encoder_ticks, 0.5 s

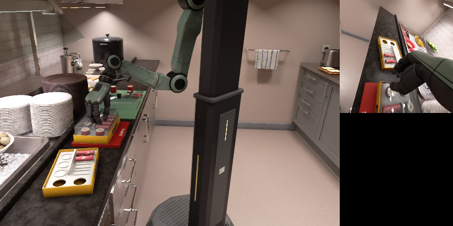R joints -68 5 111 22 -87 -33, 174 472 1030, 0 -3 -100, -28 96 -2, 24, tips 20 34 149, 31 78 150, 8 78 150, -13 49 79. Torso joints 834. Base. Camera -826 1032 1510, 66 -65 -37, -70 -72 2
1275,2102,3316,2294,1054,1668,24,20,34,149,31,78,150,8,78,150,-13,49,79,834,0,0,2048

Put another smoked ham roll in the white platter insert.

1438,1967,3497,2183,1038,1837,24,20,34,149,31,78,150,8,77,150,-13,49,79,834,0,0,2048
